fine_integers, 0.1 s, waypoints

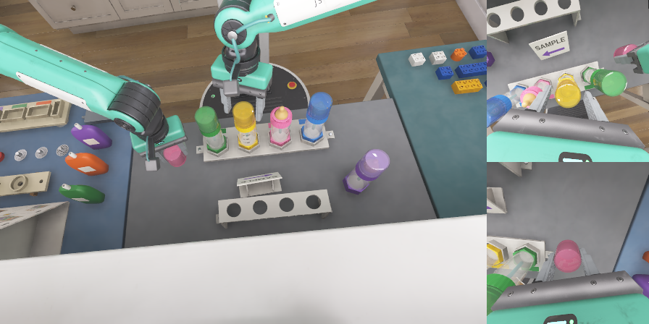R 491 -231 78, 0 0 -100, 27 -96 0, 47. L 452 -38 172, 17 -8 -98, -42 -91 0, 65. Base. Camera 792 -22 672, -39 -5 -92, 9 99 -9
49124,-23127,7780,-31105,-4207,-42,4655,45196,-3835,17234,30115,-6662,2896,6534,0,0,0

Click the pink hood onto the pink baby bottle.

51188,-18452,15147,-31150,-4184,-12,4046,45281,-1832,23775,30063,-6778,2776,6534,-22,29,-3
